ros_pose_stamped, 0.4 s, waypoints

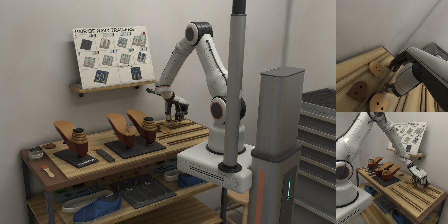R 599 -286 56, 10 -11 -99, 8 -99 12, 56, tips 21 28 176, 34 105 178, 9 105 178, -14 57 94, -30 56 84. Base. Camera -719 1252 717, 64 -72 -29, -75 -67 0
pose: {position: {x: 0.5987, y: -0.2863, z: 0.0565}, orientation: {x: 0.996, y: 0.042, z: 0.048, w: 0.059}}
gripper: {position: 0.0562}
thumb: {thumb_x: 0.0208, thumb_y: 0.0279, thumb_z: 0.1764}
index: {index_x: 0.0339, index_y: 0.1054, index_z: 0.1778}
middle: {middle_x: 0.0089, middle_y: 0.1054, middle_z: 0.1779}
ring: {ring_x: -0.0139, ring_y: 0.0573, ring_z: 0.0940}
little: {little_x: -0.0301, little_y: 0.0557, little_z: 0.0845}
base: {forward: 0.0000, left: 0.0000, turn_left: 0.000}

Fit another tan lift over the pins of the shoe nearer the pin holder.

pose: {position: {x: 0.6488, y: -0.3067, z: 0.0480}, orientation: {x: 0.992, y: 0.108, z: 0.059, w: 0.021}}
gripper: {position: 0.0563}
thumb: {thumb_x: 0.0209, thumb_y: 0.0277, thumb_z: 0.1764}
little: {little_x: -0.0298, little_y: 0.0557, little_z: 0.0847}
base: {forward: -0.0001, left: 0.0000, turn_left: 0.000}
